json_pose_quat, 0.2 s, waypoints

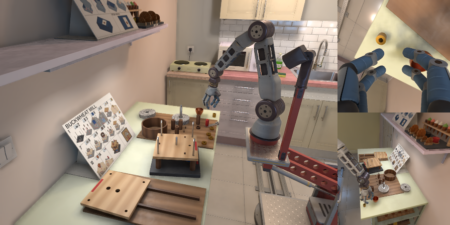R 640 -229 88, 7 -9 -99, 79 61 0, 32, tips 18 -24 146, 18 24 146, -18 24 146, -18 -24 146. Base. Camera 554 1312 746, 22 -88 -43, -97 -25 1
{"arm": {"position": [0.640, -0.229, 0.088], "rotation": [0.052, 0.441, 0.896, -0.025], "gripper": 0.032, "thumb": [0.018, -0.024, 0.146], "index": [0.018, 0.024, 0.146], "middle": [-0.018, 0.024, 0.146], "ring": [-0.018, -0.024, 0.146]}, "base": [0.000, 0.000, 0.000]}

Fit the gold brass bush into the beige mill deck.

{"arm": {"position": [0.618, -0.242, 0.056], "rotation": [0.054, 0.445, 0.893, -0.029]}, "base": [0.001, 0.000, 0.000]}
